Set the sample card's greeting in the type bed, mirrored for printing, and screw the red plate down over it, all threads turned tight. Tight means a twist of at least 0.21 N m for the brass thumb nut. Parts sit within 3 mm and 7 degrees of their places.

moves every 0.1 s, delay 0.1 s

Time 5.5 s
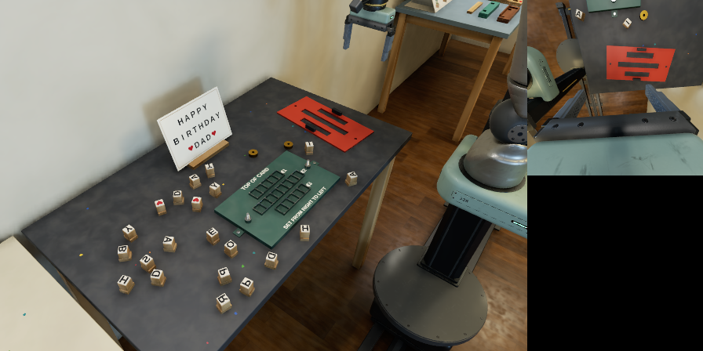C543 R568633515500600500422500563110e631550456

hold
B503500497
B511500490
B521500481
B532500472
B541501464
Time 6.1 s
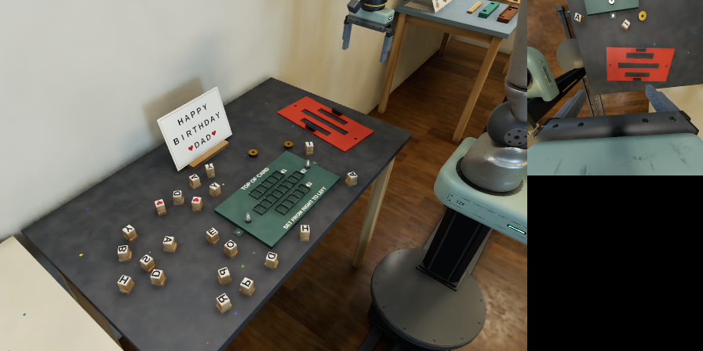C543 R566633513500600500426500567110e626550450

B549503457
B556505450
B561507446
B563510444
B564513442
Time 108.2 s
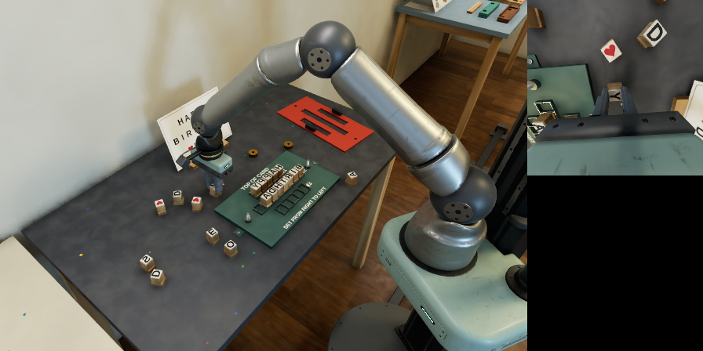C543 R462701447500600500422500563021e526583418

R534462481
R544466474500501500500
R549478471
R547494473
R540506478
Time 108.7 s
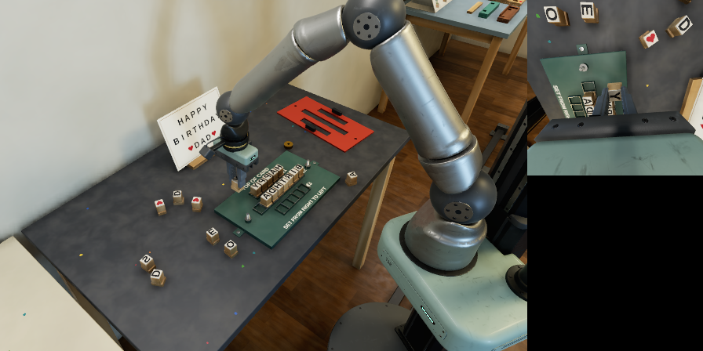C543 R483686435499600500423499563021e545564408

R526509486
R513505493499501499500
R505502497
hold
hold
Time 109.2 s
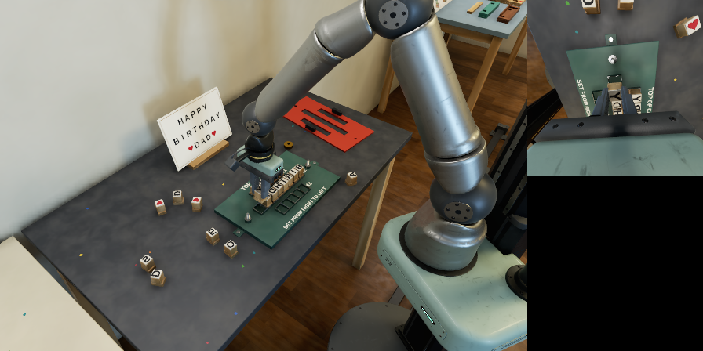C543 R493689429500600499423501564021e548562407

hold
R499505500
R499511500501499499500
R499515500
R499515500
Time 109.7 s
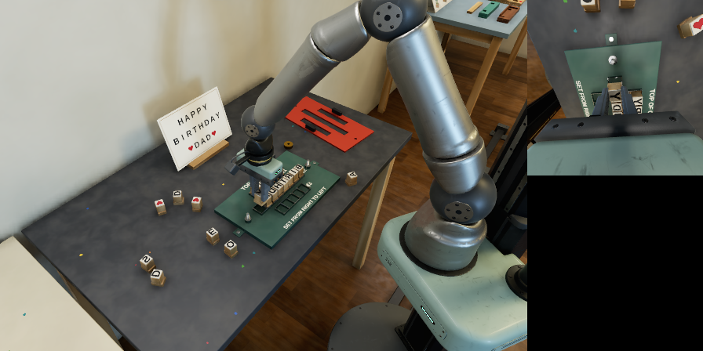C543 R493693429501600500423501563021e545564408

R500513500
R500511499
R500508499
R500506500
R500504500
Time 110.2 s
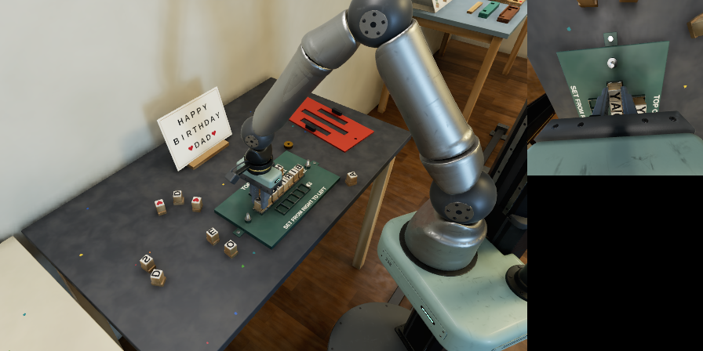C543 R493698429501600500423501563021e541566409

R500503500
hold
hold
R500500500
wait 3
R500500500500500500513
hold
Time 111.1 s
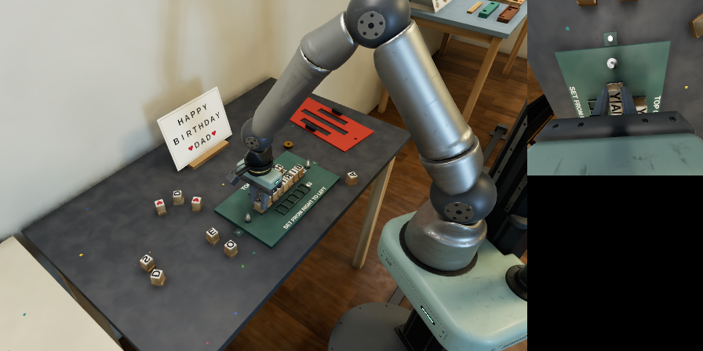C543 R493699429501600500423501563032e541566409

hold
hold
R500498500
R500495500
R498489500
R495481500500501500500
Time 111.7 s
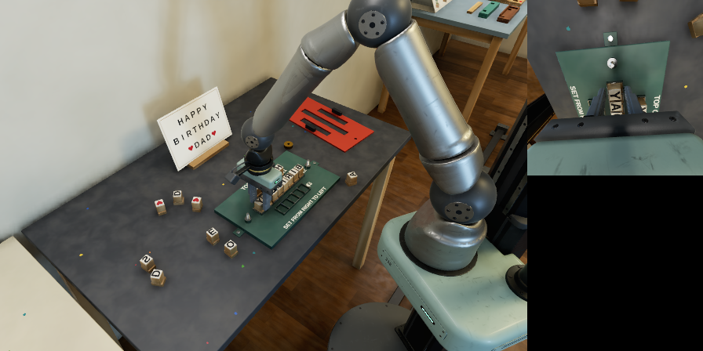C543 R493697429501600500423501563034e543565409

R487480501500503500500
R471488501500505500500
R456496502500508500500
R444499502500510500500
R437500502500511501500
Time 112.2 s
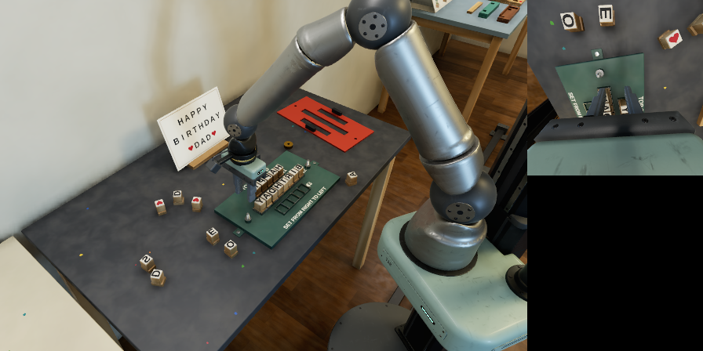C543 R477690430501600500429501571034e535570407

R434501503500512501500
R434501503500512501500
R435503503500512500500
R438506502500512500500
R446510502501510501500
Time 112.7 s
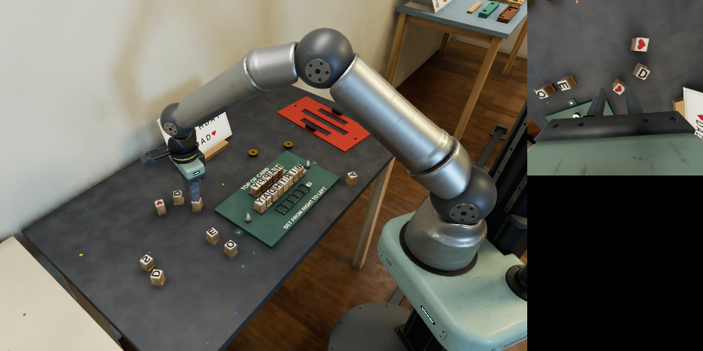C543 R441691431502600499447501585034e515592407

R458510502501508501500
R474508501500505501500
R488505501
R496501501
hold
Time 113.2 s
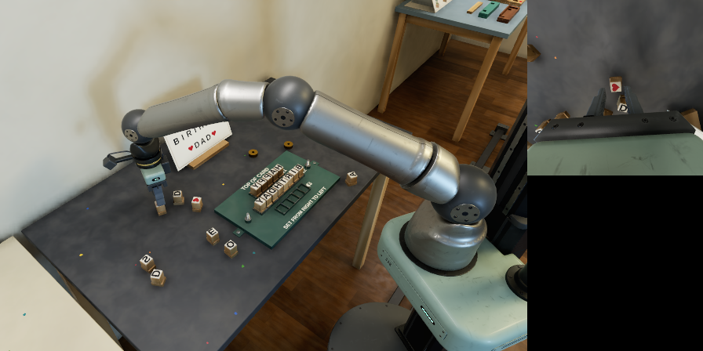C543 R425695431501600500456501590034e507606407

R500500501
hold
R500502500
R500506500500501500500
R499510500
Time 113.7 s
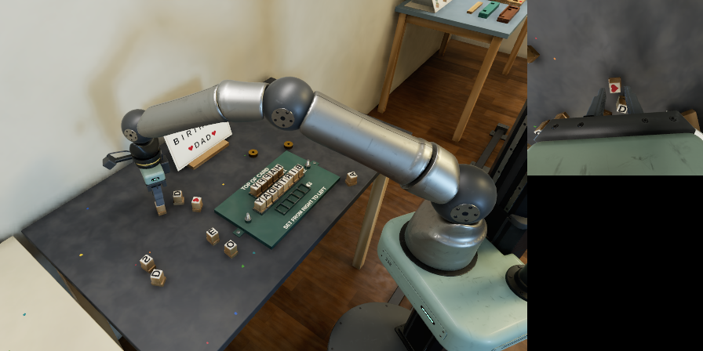C543 R425696431500600500456500590034e507607407

R499513500
R500513500
R500509500
R500506500
R500504500
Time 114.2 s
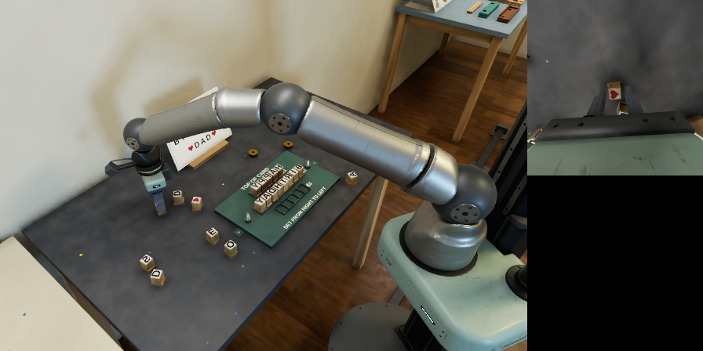C543 R425702431501600500457501590034e506610408

hold
hold
R500500500500500500466
hold
R500501500
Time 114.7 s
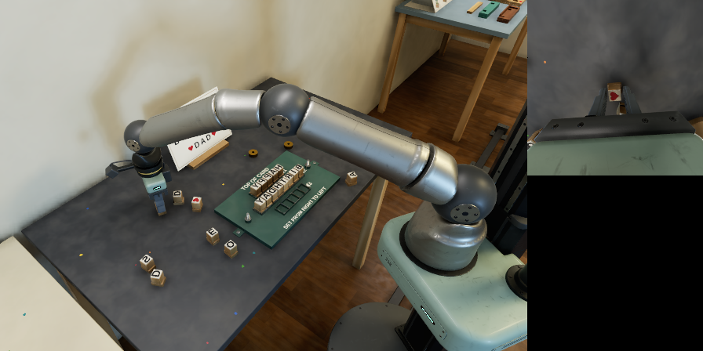C543 R425702431500600500457501590021e506610408

hold
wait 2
R501495500500501500500
R503486501500502500500
R511471502500509500500
R523461504500518500500
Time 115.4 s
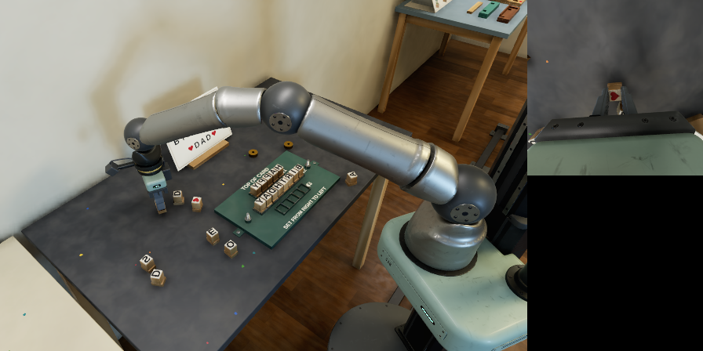C543 R426698432500600500460500591021e508604407

R539464506500530500500
R551475509500541500500
R558487510500546500500
R561495510500547499500
R562499510499549499500
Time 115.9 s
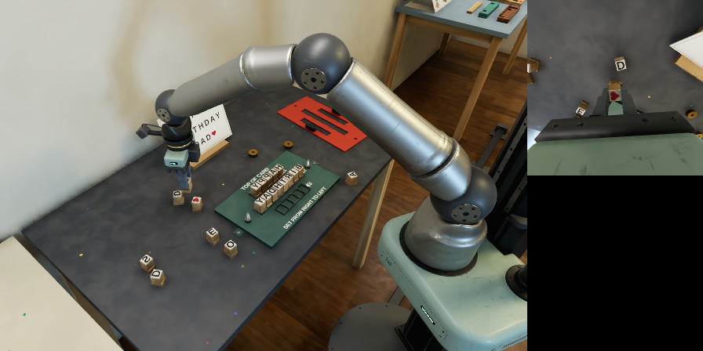C543 R451684436499600500528500596021e524578401

R562500511500549500500
R562500510500549499500
R562500510499548499500
R561500510500548499500
R562500510500549499500
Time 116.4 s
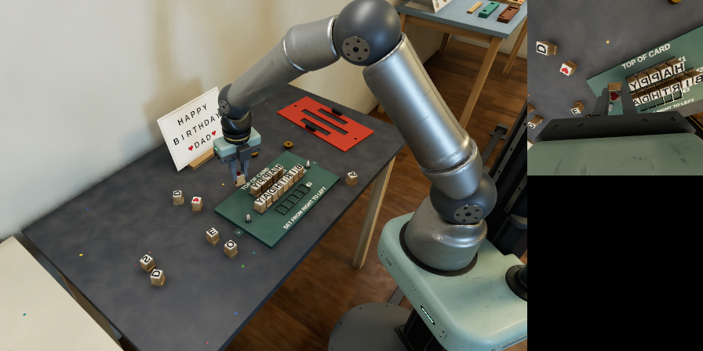C543 R486684442500600500594501535021e539565396

R561502510500548500500
R560504511500547500500
R554507509500542499500
R545510507500535499500
R529509505500523500500
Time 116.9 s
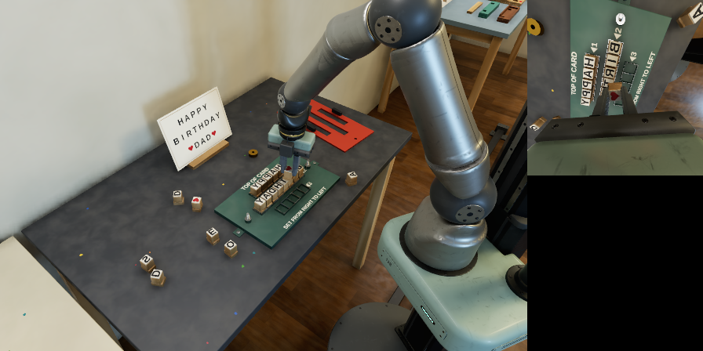C543 R518686447500600500587500451021e547560395

R514505503500512500500
R505502501
R501501500
hold
R499500500500500500500
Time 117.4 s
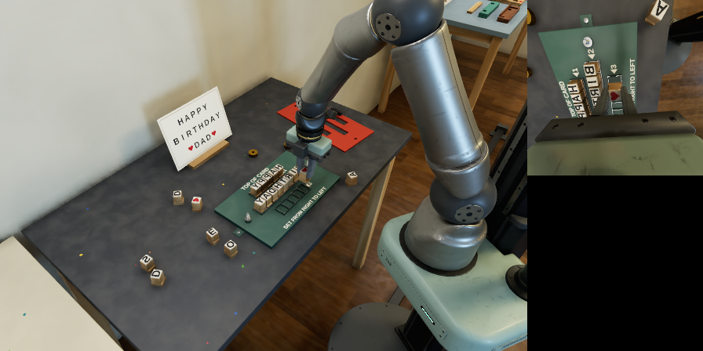C543 R524688449500600500578500437021e548560396

R500501500
R500505500
R500510501
R500514501
R500515501
R500513500
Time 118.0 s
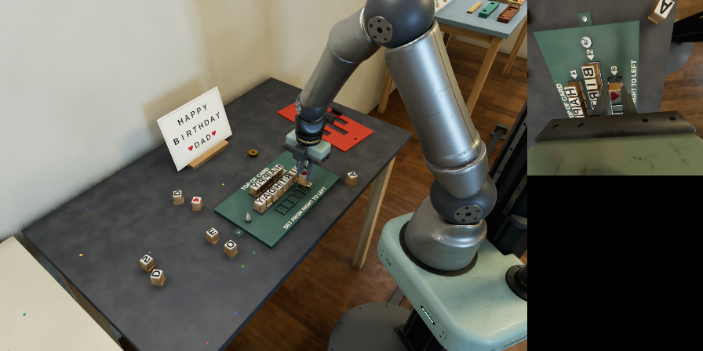C543 R524693449500600500578500437021e544562399

R500511500
R501508500
R500506500
R500504500
R500503500
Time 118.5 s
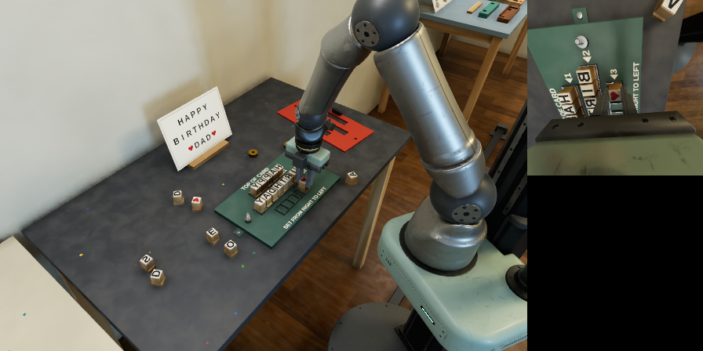C543 R524698449500600500578500437021e541564402

hold
hold
R500501500500500500513
hold
hold
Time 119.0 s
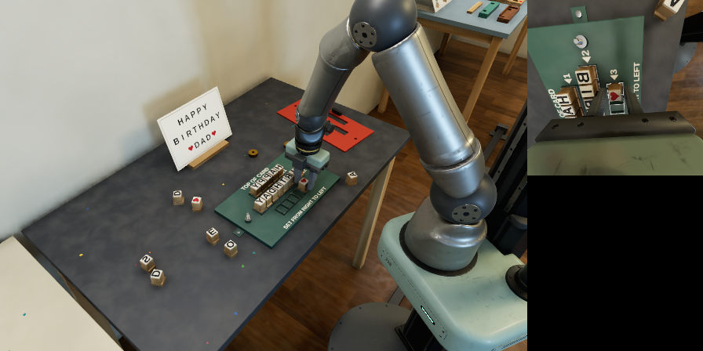C543 R524699449500600500578500437034e541565402

hold
R500497500
R500492500
R498485499499499500500
R493479499499498500500
R480482499500495500500
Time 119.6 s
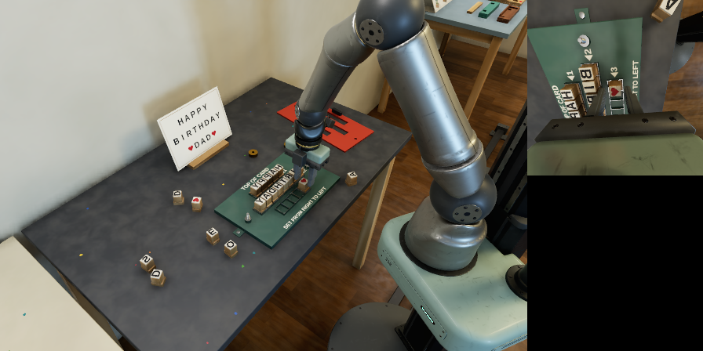C543 R522693449500600499578500438034e544562398

R463491497500491500500
R447498495500487499500
R437500494500484500500
R432500493500483500500
R432500494500483500500
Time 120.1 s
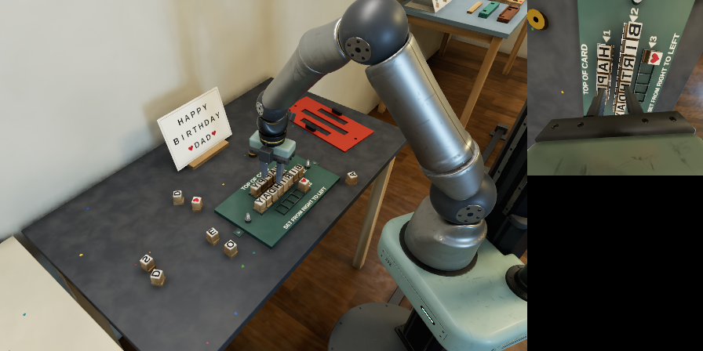C543 R493690446501600499591499460034e533569394

R432501493500483501500
R432501494500482501500
R432501494500482501500
R432502494500483501500
R436505495500484501500
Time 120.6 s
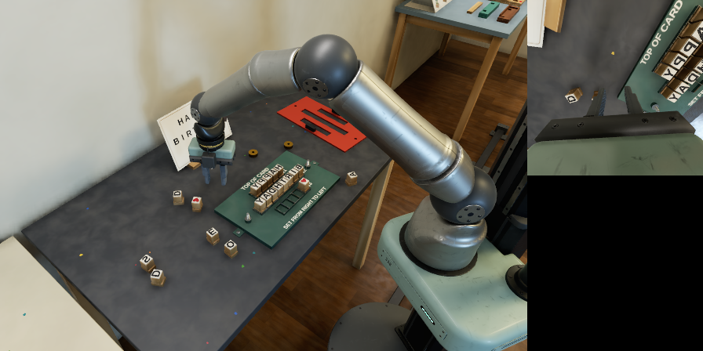C543 R456691442501600499600499492034e517585395

R442510495500486500500
R458511497500490500500
R476508498500494501500
R490503500500497501500
R496501501
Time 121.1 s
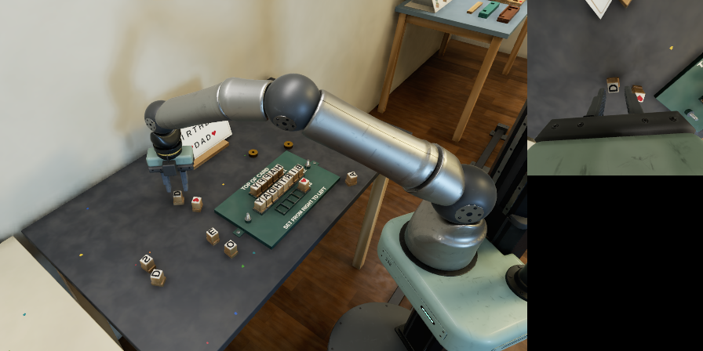C543 R436695440501600499600499509034e508601399

hold
hold
hold
R500505500
R501509500501501501500
R501512500
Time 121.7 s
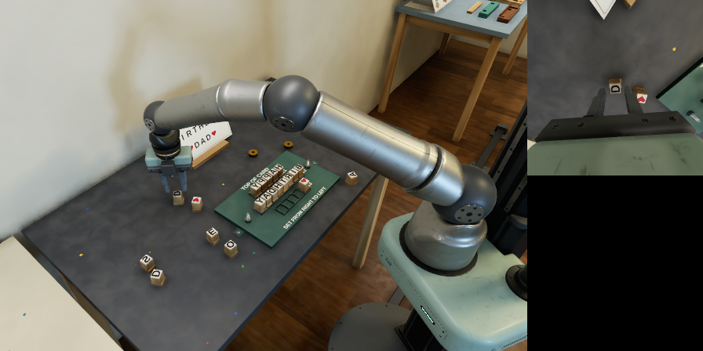C543 R436697440501600500600499509034e507601399

R500512500
R499511500
R500507500
R501504500
R500503500
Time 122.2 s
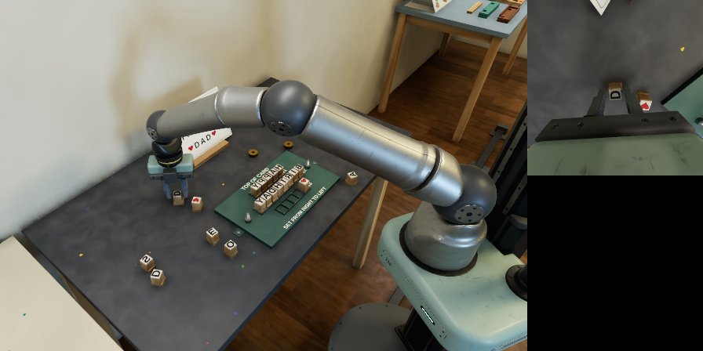C543 R436702440500600500600500508034e506604399

hold
hold
R500500500500500500466
hold
R500501500
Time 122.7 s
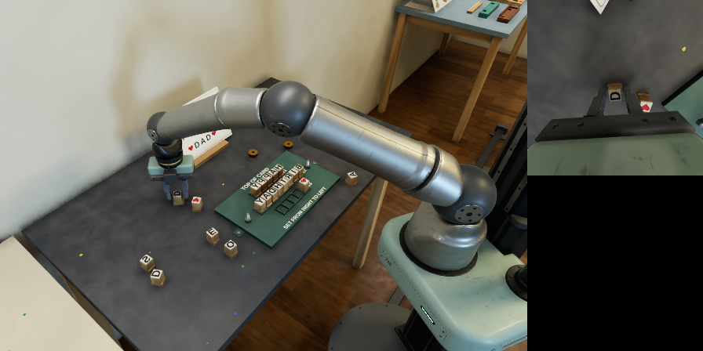C543 R436702440500600500600500508021e506604399

hold
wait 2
R501494500
R503486500500498500500
R511471501500491500500
R523460501500481500500
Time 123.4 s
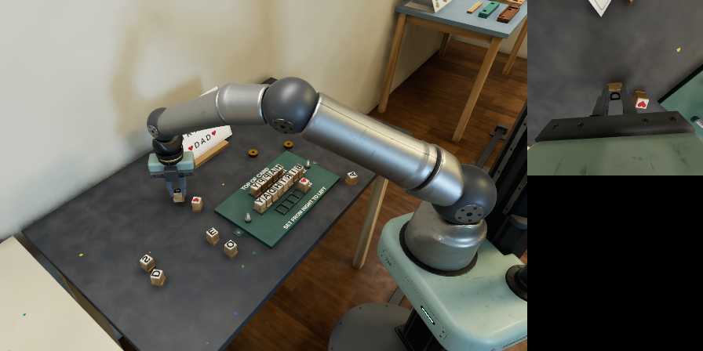C543 R438696440500600500599500515021e509598398

R539464502500469500500
R551475502500459499500
R558488502499454499500
R560496502500451499500
R560500503500450499500
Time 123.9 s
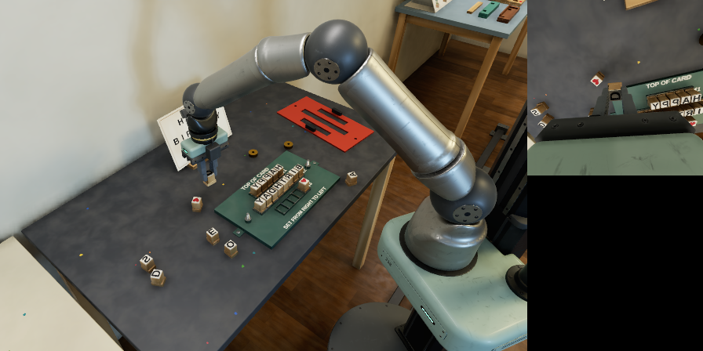C543 R466684442499600500561500579021e529574402

R561500502500450499500
R561500502500451499500
R560500502500451499500
R560502502500450500500
R559503502499451500500
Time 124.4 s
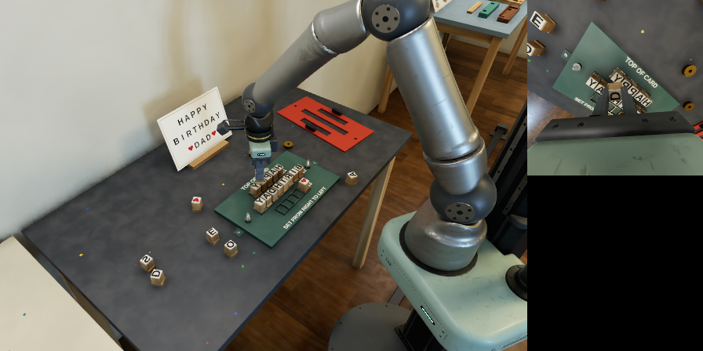C543 R499684443500600500471500596021e551560408

R553507502500456499500
R544510502500463499500
R529509501500476499500
R515505501500488500500
R505502500500495500500
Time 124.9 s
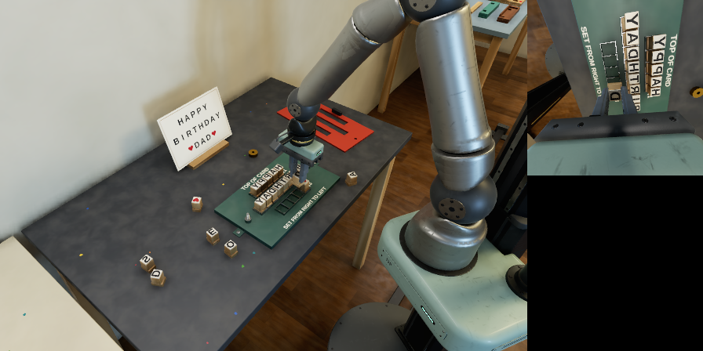C543 R519688444500600500423500564021e562557411

hold
hold
hold
hold
R500506500
R499511500
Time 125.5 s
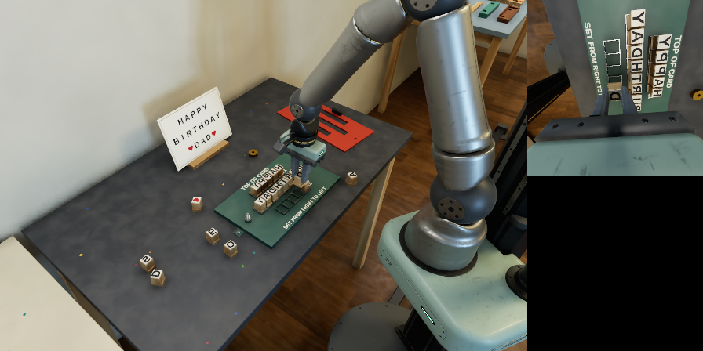C543 R520689444500600500423500563021e561557411

R499514500
R500514500
R500513500
R500511500
R500508500
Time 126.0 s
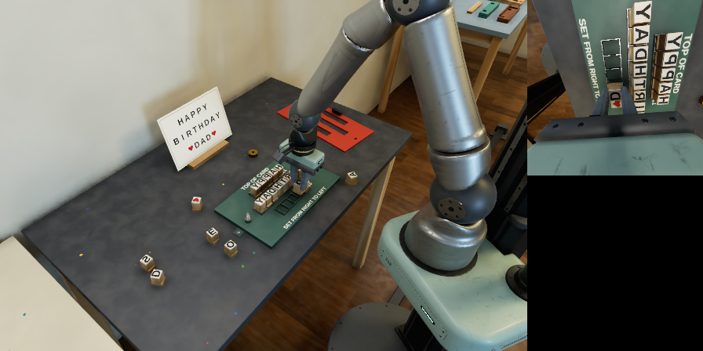C543 R519697444500600500423500563021e556560415

R500506500
R500504500
R500503500
hold
hold
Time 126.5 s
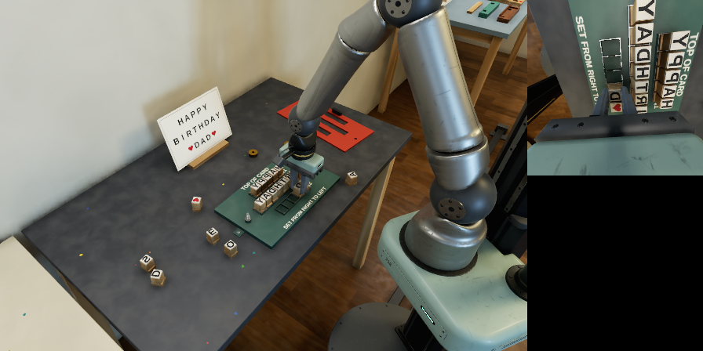C543 R520699444500600500423500563021e555561416

R500501500500500500513
hold
hold
hold
R500499500
R500494500
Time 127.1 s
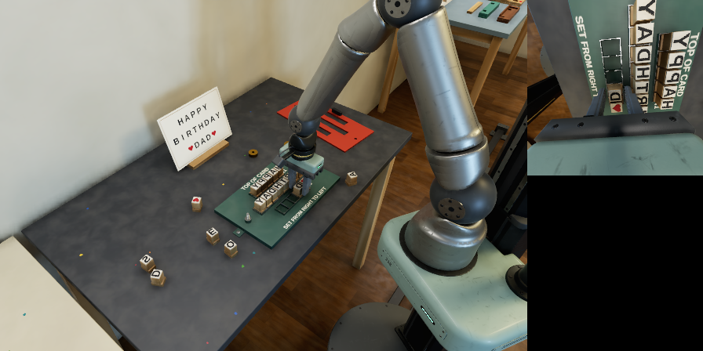C543 R520699444500600500423500563034e555561416

R500488500500499500500
R504482501500497500500
R511480504500492500500
R527486510500480500500
R543495516500468500500
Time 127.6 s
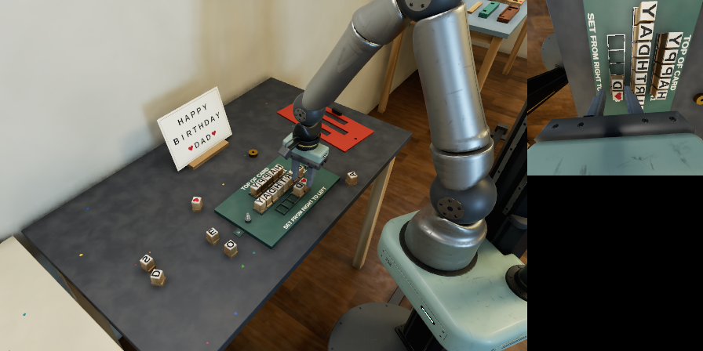C543 R525691446500600500413500550034e564557413

R555500521500459500500
R561503523500455500500
R557508521500457500500
R548511517500463499500
R532509511500475499500
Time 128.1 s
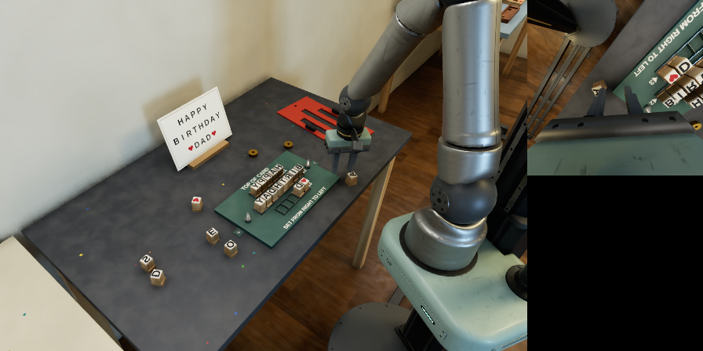C543 R555693457500600500403500476034e580556421

R516505506500487500500
R506502503500495500500
hold
hold
hold
R500505500
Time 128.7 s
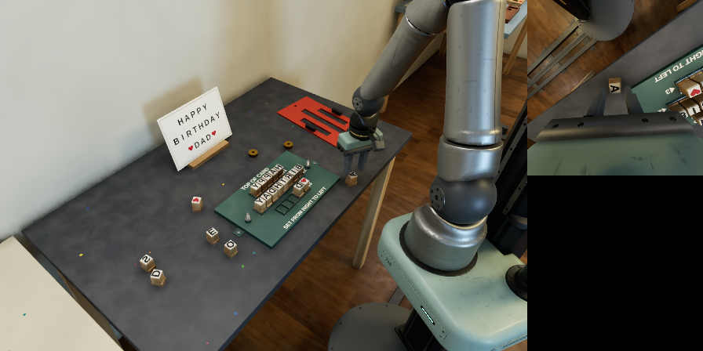C543 R560695459500600500407500464034e583556423

R500510499
R500513500500501500500e500506514
R500513500e502507515
R500511500e501506512
R499507499e500504508
